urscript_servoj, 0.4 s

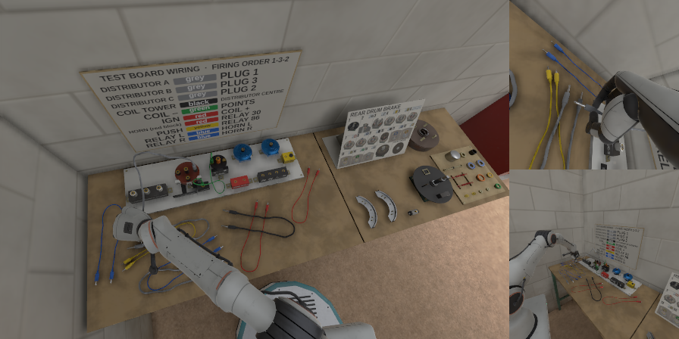R joints -52 57 63 11 22 -56, 570 675 65, 31 -2 -95, 14 99 2, 0, tips 24 51 153, 26 80 156, 9 64 89, -15 61 79, -31 60 72. Torso joints 539. Base. Camera 360 365 989, 43 -14 -89, -9 -99 11
servoj([-0.9011, 0.9950, 1.0987, 0.1979, 0.3881, -0.9728])
rq_move(255)
set_thumb([0.024, 0.051, 0.153])
set_index([0.026, 0.080, 0.156])
set_middle([0.009, 0.064, 0.089])
set_ring([-0.015, 0.061, 0.079])
set_little([-0.031, 0.060, 0.072])
set_torso([0.539])
set_base([0.000, 0.000, 0.0000])

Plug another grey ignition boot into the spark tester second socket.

servoj([-0.9442, 1.0136, 1.0452, -0.4771, 0.3551, -0.4210])
set_thumb([0.027, 0.070, 0.144])
set_index([0.030, 0.062, 0.146])
set_middle([0.009, 0.064, 0.090])
set_little([-0.031, 0.059, 0.073])
set_base([0.000, 0.000, 0.0001])
